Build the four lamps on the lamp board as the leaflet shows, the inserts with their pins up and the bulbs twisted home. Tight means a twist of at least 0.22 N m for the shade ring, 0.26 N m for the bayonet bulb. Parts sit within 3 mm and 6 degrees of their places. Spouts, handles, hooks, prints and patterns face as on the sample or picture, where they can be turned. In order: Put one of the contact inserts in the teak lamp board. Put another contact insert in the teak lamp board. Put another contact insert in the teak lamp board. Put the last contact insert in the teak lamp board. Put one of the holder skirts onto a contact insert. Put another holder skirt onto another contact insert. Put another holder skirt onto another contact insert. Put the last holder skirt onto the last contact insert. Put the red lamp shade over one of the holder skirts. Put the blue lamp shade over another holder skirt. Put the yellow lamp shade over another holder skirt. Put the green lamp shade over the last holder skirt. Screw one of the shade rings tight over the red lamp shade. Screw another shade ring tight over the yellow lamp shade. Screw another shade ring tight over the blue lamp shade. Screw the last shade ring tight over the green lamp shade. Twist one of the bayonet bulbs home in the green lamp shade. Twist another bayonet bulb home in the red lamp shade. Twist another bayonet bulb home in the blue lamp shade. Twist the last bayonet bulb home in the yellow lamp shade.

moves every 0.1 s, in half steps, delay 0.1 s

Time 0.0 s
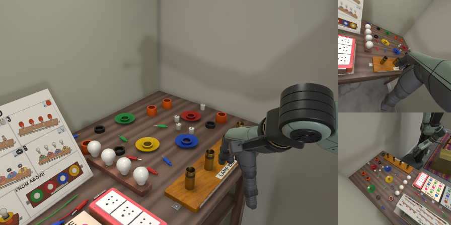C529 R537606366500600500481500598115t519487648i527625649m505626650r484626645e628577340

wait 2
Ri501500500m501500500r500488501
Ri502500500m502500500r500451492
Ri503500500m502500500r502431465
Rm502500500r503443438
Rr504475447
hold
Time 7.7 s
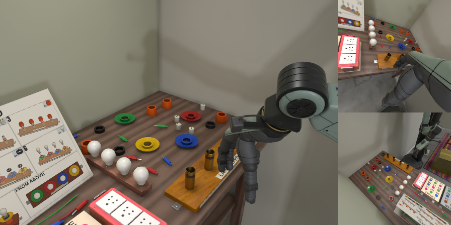C529 R537606366495597475480524595098t520497649i530613650m508615650r487548580e628580344

R500500504479500504500t500504500i500497500m500496500
R500498500490500503500t500503500i500498500m500499500
Rt500509501i500496500m500496500r500501497
R500500500500500500500t499500500i501500500m500499500r500501500
Rt500499500m500499500r500500501
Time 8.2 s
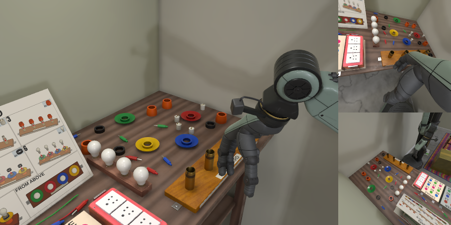C529 R537606366494594466479532592086t519504649i531609650m508610650r487549578e628579346

Ri500501500
hold
hold
B496500500
B485500500
R502498498 B472500500
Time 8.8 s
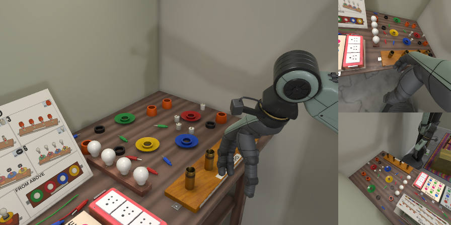C529 R537606365494594466479533592089t519502649i531611650m508611650r487548580e629579344

B461500500
B456500500
B459500500
B469500500
B483500500
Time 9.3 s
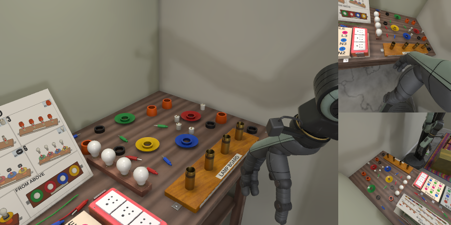C529 R549606346493594466479532593089t519502649i531611650m508611650r487548580e640579325

B495500503
B501500511
B501500522
R500500496 B500500533
R501498492500500500500 B500500542
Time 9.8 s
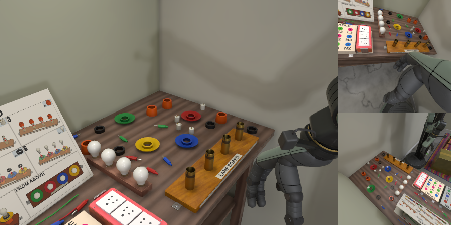C529 R548606338495594465475533591089t519502649i531611650m508611650r487548580e639579321

B500500550
B500500555
B500500559
B500500560
B500500559
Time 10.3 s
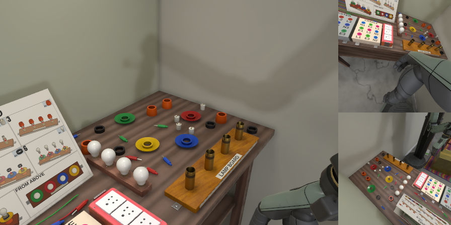C529 R543606307503594465457533584089t519502649i531611650m508611650r487548580e636579309

B500500556
B500500550
B500500543
B500500534
B500500524
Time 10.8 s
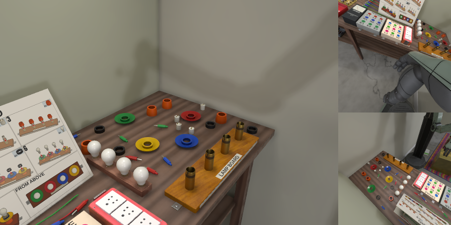C529 R545606277509594466441532574089t519502649i531611650m508611650r487548580e636579298

B500500512
R500500504 B502500504
B507500502
B516500504
B525500507
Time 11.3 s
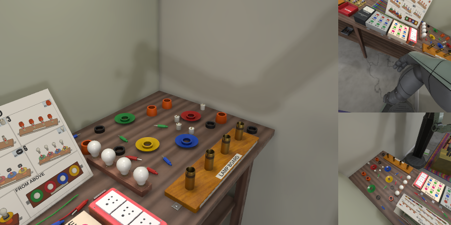C529 R544606272510594467439532572089t519502649i531611650m508611650r487548580e633579298

B533500510
R496502502 B539501513
B545501515
B551501515
B555501516
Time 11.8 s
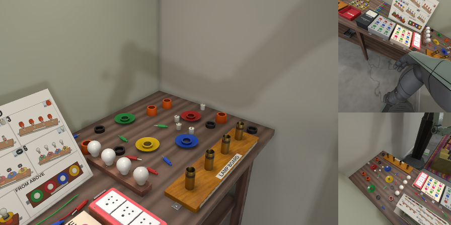C529 R527606276512594467435532569089t519502649i531611650m508611650r487548580e613579306

B558501518
B560501518
B560501518
B559501518
B558501518
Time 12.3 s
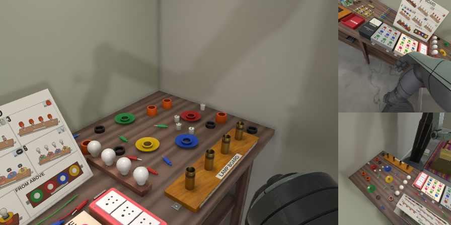C529 R500606281514594468431533564089t519502649i531611650m508611650r487548580e584579317

B555501517
B551501516
B545501514
B539501512
B533500509
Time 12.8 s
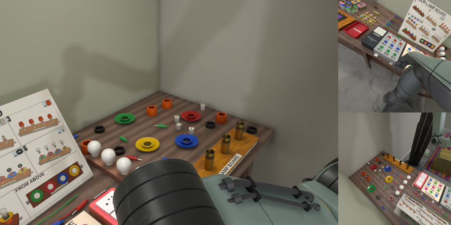C529 R477606283517594469427533560089t519502649i531611650m508611650r487548580e560579324

B525500507
B516500506
B508500504
hold
hold
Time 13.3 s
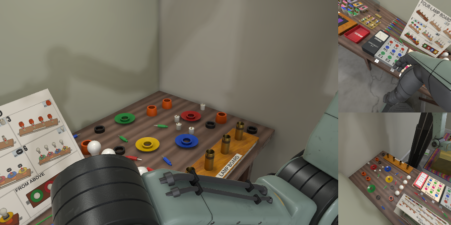C529 R469606284517594469426533558089t519502649i531611650m508611650r487548580e553579326

hold
hold
hold
hold
hold
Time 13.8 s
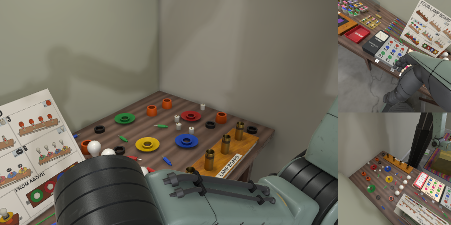C529 R469606283517594469426533558089t519502649i531611650m508611650r487548580e553579326

R504500504t500499500
R507504531502502500500t500502500i500497500m500496500
R509508561502506500500t500506500i500493500m500493500
R515510586504508500500t500509500i500491500m500490500
R519510599506510501500t500510500i500490500m500490500
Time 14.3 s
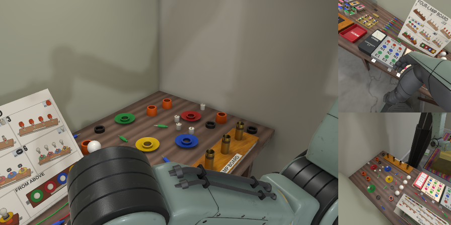C529 R471607292516594470427532561080t520506649i531605650m508605650r487548580e557582331

R523512603506510501500t500510500i500490500m500489500
R521514601504510500500t500509500i500489500m500489500
R519514603506510501500t500509500i500489500m500489500
R519512603506510499500t500509500i500489500m500490500
R519512603506510499500t500510500i500495500m500495500
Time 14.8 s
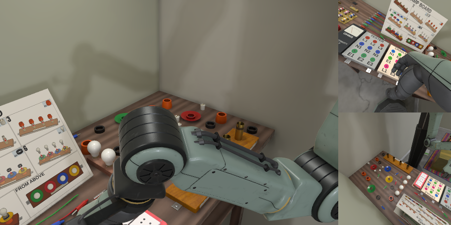C529 R477611321512595473433528569048t520521649i531588650m508587650r487548580e568587342

R521512603506510501500t500500499m500499500
R521512603506510501500t500506499i500495499m500495499r500500499
R519514603508510501500t500501500i500498500m500498500r499500500
R519514603508510501500t500504500i500499500r499500500
R519512603506510501500t500505499i500498499m500498499r500500499
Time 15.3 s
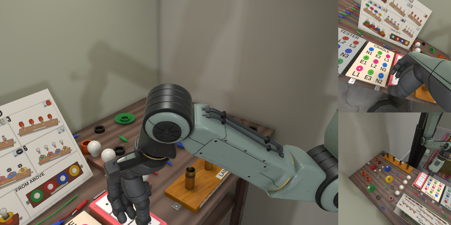C529 R482614350510597476440525576034t520528649i531582650m508581650r486548579e577589348

R519512603506510501500t501512498i499494499m500495499r501500496
R519512603508510501500t500500501i500501500m500501500r501500500
R519512603508508501500t499496501r500500502
R519512603508508501500
R517512602506510501500
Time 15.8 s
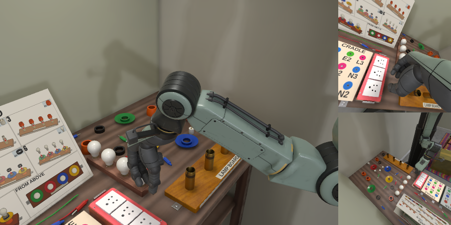C529 R488618380507598480447521582031t520531649i530582650m508582649r487548579e581589351

R517512602506510501500
R517512602508510501500
R519512603508510501500
R519514603508510501500
R517512604508510501500
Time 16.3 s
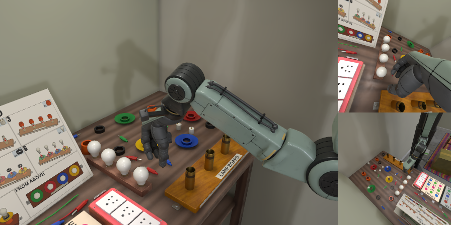C529 R493621408505599484455516588033t519530649i531582650m508582649r487549580e579589355

R517512604508510501500
R517512604506510501500
R517512604506510501500
R517512602508510501500
R517512602508510501500
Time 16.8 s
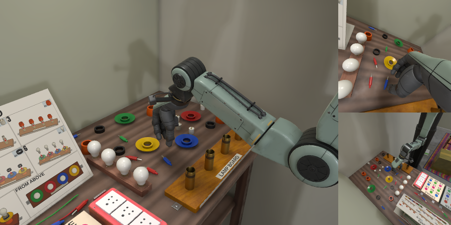C529 R498625438503599488463512592033t519530649i531582650m508582649r487549580e574587364

R517512602508510501500
R517510604508510501500
R517510604506510501500
R517512604506510501500
R517512604508510501500
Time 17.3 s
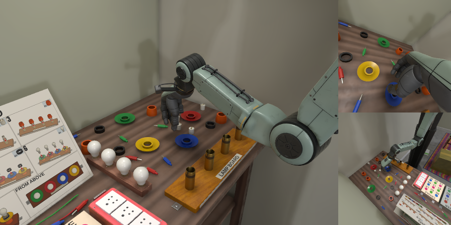C529 R504628466502600492472508596033t519530649i531582650m508582649r487549580e568582378

R517510604508510501500
R517510602508510501500
R516514596508510501500
R513520586506510501500
R507526561506508503500
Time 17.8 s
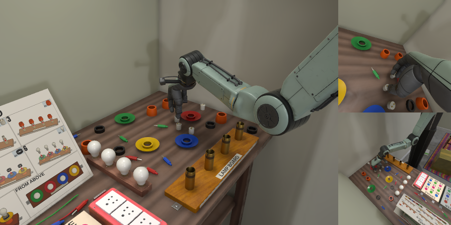C529 R509632494501600497481503598033t519530649i531582650m508582649r487549580e563574395

R502528534
R498518514504502500500
R498506504
hold
hold
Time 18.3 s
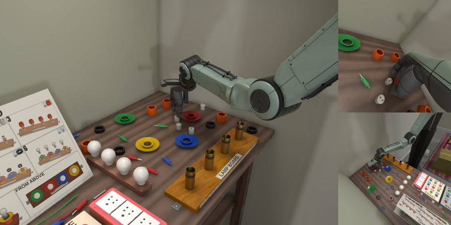C529 R510637502500600500485500599033t519530649i531582650m508582649r487549580e562572398

R498500500
hold
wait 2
R500502502
R500508504
R497514506
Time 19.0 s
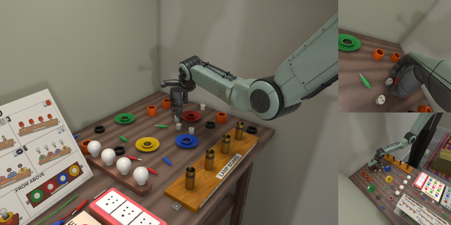C529 R510638502500600500484500599033t519530649i531582650m508582649r487549580e562571399

R498520504
R500522502
R500522500
R500512500
R500504500
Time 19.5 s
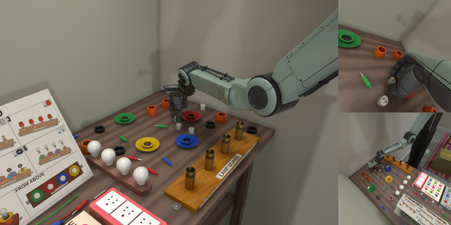C529 R510643503500600500485500599033t519530649i531582650m508582649r487549580e561570400

hold
R500502498
hold
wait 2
R500502500t500504500i500498500m500497500
Rt500506500i500496500m500496500
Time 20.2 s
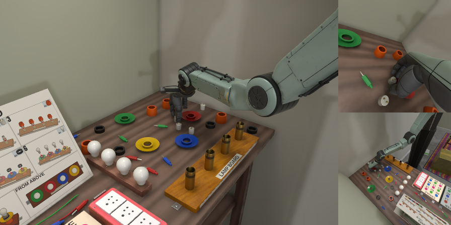C529 R510644503500600500484500599033t519530649i531582650m508582649r487549580e561570400

R500502500m500496500
Rt500505500i500496500m500496500
Rt500504500i500496500m500496500
Rt500504500i500496500m500496500
Rt500504500i500496500m500496500
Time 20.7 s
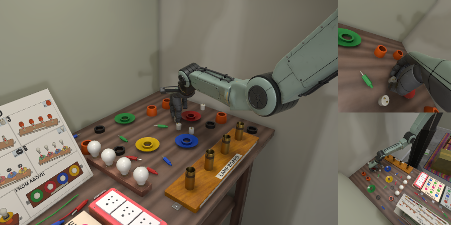C529 R510644503500600500484500599018t520538649i531576650m508575650r487549580e561570400

Rt500504500i500496500m500496500
Rt500499500i500496500m500501500
Rt500503499i500499500m500499499
Rt501508497i499499499m500497498r500500498
Rt501511497i499498499m500495499r500500496
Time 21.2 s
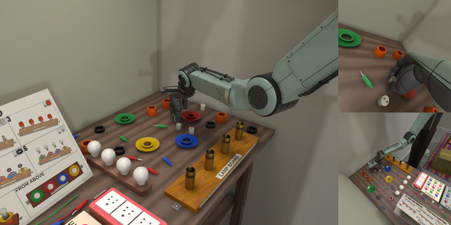C529 R510644503500600500484500599015t519539649i531573650m508574650r487549580e561570400

R500494498i499497499
R500470496t500508498i500496499r500500496
R501446488m500495498r500500497
R502440466i499495499r500500497
R502450444t500509497i499495498m500494497r500501497
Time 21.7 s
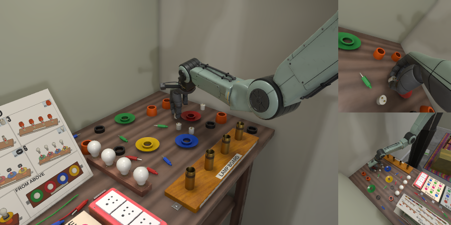C529 R510636500500600500485500599013t520541648i531573650m508573650r487549574e563574396

R504462424t501511497i499495498r500501497
R506472408i499495498r500501497
R505482400t501512497r500501497
R505484398
R505486398r500501498
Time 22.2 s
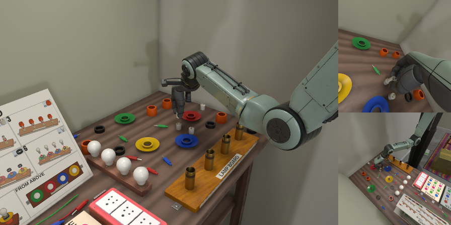C529 R511627477500600501485499599013t520541648i530573649m508573650r486550569e571584376

R505486398
R505486398498502500500
R505486398
R505486398
R505484398
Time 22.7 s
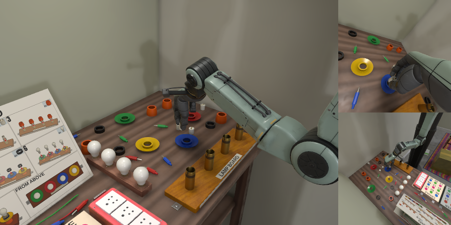C529 R512623449499600501485499599013t520541648i530573649m508573650r486551567e581589358

R505486398
R505486398
R505486398
R505486400
R504488404
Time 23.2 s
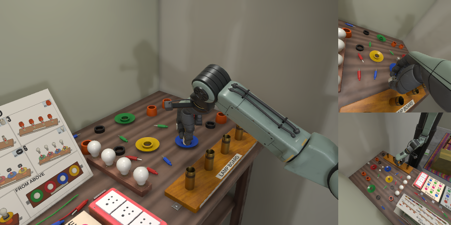C529 R514618420500600501486499599013t520541648i530573649m508573650r486551567e593590347

R504492408
R504506428
R501520454
R500520478
R501512492
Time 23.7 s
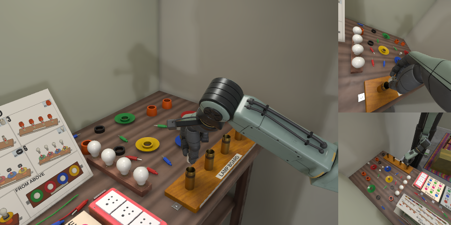C529 R515619401500600501486499599013t520541648i530573649m508573650r486551567e601589345

hold
hold
hold
R498502500
R498504498
R501508494
